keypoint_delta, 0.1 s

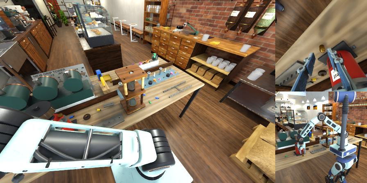R -479 644 157, 0 90 44, -100 0 0, 42. Base. Head -32 45. Camera 723, 0 71 71, 100 0 0

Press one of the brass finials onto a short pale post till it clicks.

R497501500497501502497500501 B500500500
